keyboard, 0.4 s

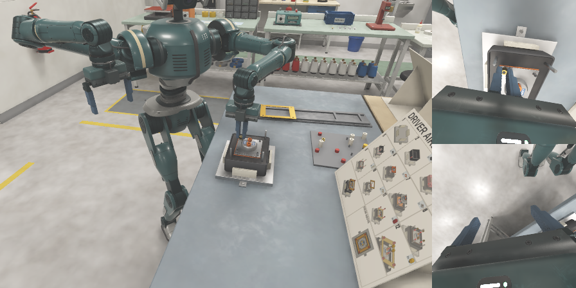R -318 369 775, 0 100 0, 68 0 74, 110. L 94 516 830, -1 100 -1, 95 1 -32, 10. Base. Camera 604, 0 56 83, 100 -1 0

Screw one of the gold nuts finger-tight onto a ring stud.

L> e1 x10
